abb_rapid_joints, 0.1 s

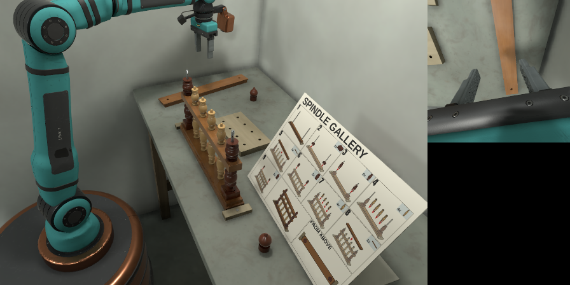R joints -34 6 89 0 85 9, 611 368 191, -1 -1 -100, -42 91 0, 69. Camera 413 -864 718, 15 78 -61, 98 -19 0
MoveAbsJ [-33.8,6.3,89.2,-0.1,84.7,8.8], vmax, fine, tool0;
g_MoveTo 68.6;

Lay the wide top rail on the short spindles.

MoveAbsJ [-35.4,8.5,93.6,-0.5,77.8,14.2], vmax, fine, tool0;
